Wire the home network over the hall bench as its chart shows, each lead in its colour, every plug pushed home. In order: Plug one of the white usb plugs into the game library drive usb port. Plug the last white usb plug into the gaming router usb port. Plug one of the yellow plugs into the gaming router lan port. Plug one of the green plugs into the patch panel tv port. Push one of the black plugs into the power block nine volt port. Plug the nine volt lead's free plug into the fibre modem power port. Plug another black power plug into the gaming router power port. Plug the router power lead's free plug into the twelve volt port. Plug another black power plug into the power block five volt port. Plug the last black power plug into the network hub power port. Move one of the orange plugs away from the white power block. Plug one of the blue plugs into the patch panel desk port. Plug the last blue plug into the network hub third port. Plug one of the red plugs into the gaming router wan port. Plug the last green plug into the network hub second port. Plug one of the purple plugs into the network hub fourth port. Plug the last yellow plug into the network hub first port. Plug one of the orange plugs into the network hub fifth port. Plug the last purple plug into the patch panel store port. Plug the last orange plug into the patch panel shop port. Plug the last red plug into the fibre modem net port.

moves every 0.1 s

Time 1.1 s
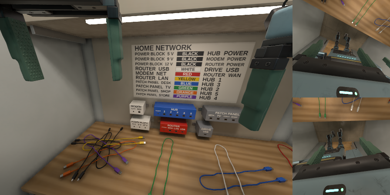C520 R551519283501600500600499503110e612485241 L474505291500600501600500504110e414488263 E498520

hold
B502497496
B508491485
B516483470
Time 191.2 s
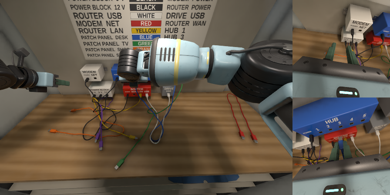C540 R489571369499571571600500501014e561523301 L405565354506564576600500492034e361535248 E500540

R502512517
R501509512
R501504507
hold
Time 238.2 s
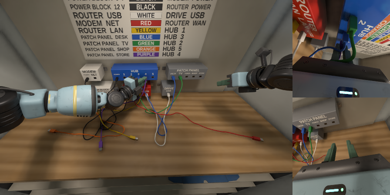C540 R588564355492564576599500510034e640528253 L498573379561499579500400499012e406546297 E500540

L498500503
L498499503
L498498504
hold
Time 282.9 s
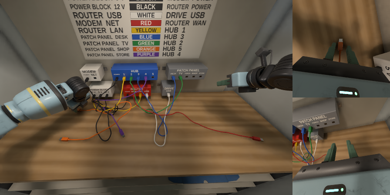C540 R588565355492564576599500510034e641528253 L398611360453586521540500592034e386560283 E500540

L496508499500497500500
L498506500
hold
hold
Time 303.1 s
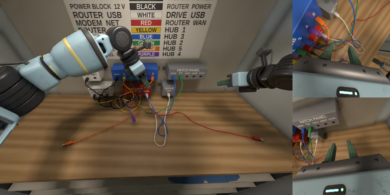C540 R589564355492564576599500510034e641528252 L499566356540591513531500405045e421536301 E500540

L489501488500532502500
L489501488500532502500
L489502487501532502500
L488502487501532502500
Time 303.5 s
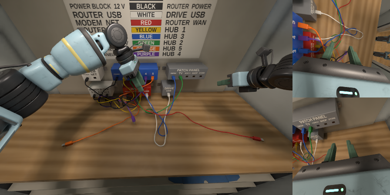C540 R588564355492564576599500510034e641528252 L494567350539592494484500401045e422538301 E500540

L488505488501532502500
L488509488502532503500e506500501
L487514489503532504500e505500501
L487517490504531504500
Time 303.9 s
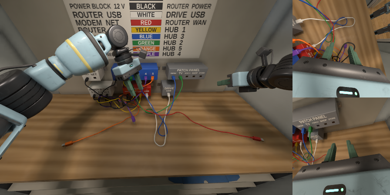C540 R588564355492564576599500510034e640528252 L489570345528594479440500420045e424538302 E500540

L487522490505531504500
L487524489506531504500
L489527490506527503500
L492530491504521502500
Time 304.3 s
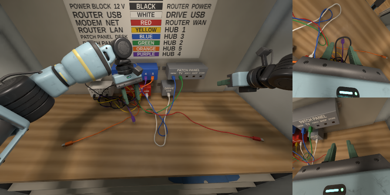C540 R588564355492564576599500510034e640528252 L484580341513596477411501454045e423543302 E500540

L496529492503513501500e493512499
L500525493501506500500e495511499
L501516496e497507499
hold
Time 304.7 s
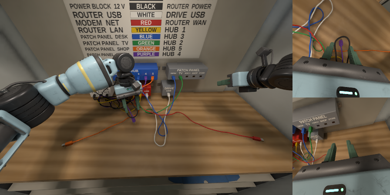C540 R588564355492564576599500510034e641528252 L483591338509597477406501465045e420548301 E500540

L500501500
hold
hold
hold
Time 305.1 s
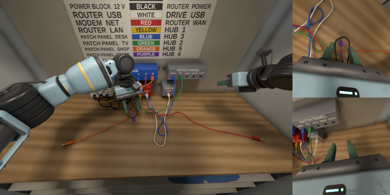C540 R589564355492564576599500510034e640528253 L483591338509597477406501465045e420548301 E500540

L501500498501499501494
L505500490502495501500
L510500482504492502490
L513501477506489503490
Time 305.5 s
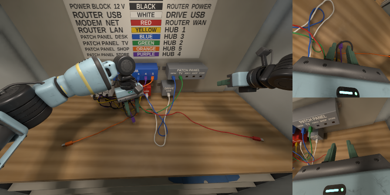C540 R588564355492564576599500510034e641528252 L485591334509598481409500459029e419548301 E500540

L514502477507487504500
L513504483507486504500
L512506491506485504500
L512508496506485505500
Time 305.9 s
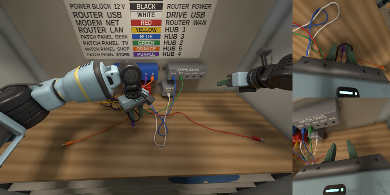C540 R589564355492564576599500510034e641528252 L490593327505600493419500441029e418548300 E500540

L511508498506485506500
L511508498505485506500e514495503
L510509498505484506500
L508510500505484506500
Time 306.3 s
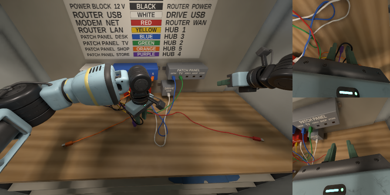C540 R589564355492564576599500510034e641528252 L493597328496600503434500425029e424546302 E500540

L505512502505485506503
L500514506504487507500
L495516509503489507500
L493514509503492505500
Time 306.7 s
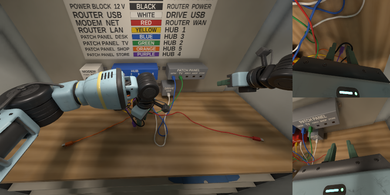C540 R589564355492564576599500510034e641528252 L493603331485599509450500414031e429547303 E500540

L493510508502494504500
L496506505
hold
hold
